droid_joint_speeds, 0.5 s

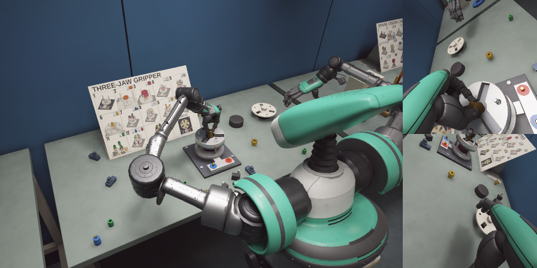R joints -26 109 40 81 138 -76 -68, 519 -399 113, -1 0 -100, 38 92 0, 96, tips 15 -35 109, 21 128 109, 4 128 110, -13 129 106, -30 124 85. L joints 109 46 -81 96 111 -69 -25, 536 77 129, 0 0 -100, -26 97 0, 3, tips 15 -34 124, 17 -59 125, 6 -45 63, -10 -43 56, -22 -42 51. Torso joints 162. Base. Camera -258 560 840, 69 -38 -62, -47 -88 2

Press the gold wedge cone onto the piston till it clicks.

[0.00, 0.00, 0.00, 0.00, 0.00, 0.00, 0.00, 0.00, 0.000, 0.000, 0.000, 0.000, 0.000, 0.000, 0.000, 0.000, 0.000, 0.000, 0.000, 0.000, 0.000, 0.000, 0.000, 0.01, 0.00, 0.01, 0.00, 0.00, -0.01, 0.01, 1.00, 0.000, 0.000, 0.000, 0.000, 0.000, 0.000, 0.000, 0.000, 0.000, 0.000, 0.000, 0.000, 0.000, 0.000, 0.000, 0.000, 0.000, 0.000, 0.000]
